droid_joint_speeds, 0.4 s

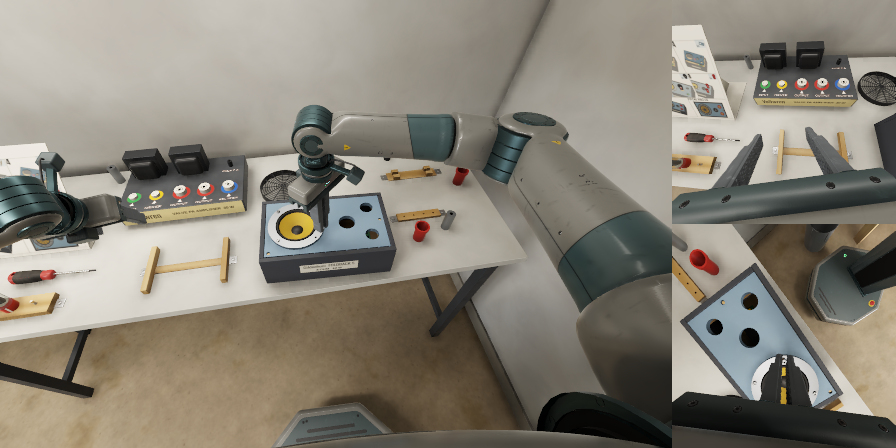R joints 77 19 -87 99 -103 91 -147, 571 -20 164, 0 -1 -100, -73 68 -1, 8. L joints 59 73 -70 127 -137 75 72, 585 426 211, 56 14 -82, 24 -97 0, 78. Torso joints 805. Base. Camera 131 -6 724, 61 -7 -79, -11 -99 0

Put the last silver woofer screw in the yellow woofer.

[0.00, -0.03, -0.02, 0.00, 0.00, -0.01, -0.12, 1.00, 0.00, 0.00, 0.00, 0.00, 0.00, 0.00, 0.00, 0.39, 0.000, 0.000, 0.000, 0.000]
